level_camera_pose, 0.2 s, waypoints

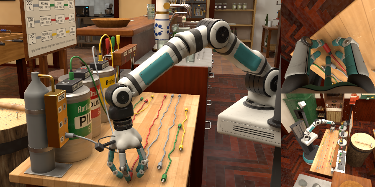R -32 527 945, 14 98 -10, 23 7 97, 48, tips 0 -32 146, 30 -10 147, 19 26 147, -18 25 146, -30 -10 147. Base. Camera 547, 0 27 96, 100 0 0
R492632486514598490523507597048t500500500i500500500m500500500r500500500l500500500 B500500500

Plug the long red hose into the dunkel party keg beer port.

R492632486514598491523506597039t500504500i496502500m497496500r503496500l504501500
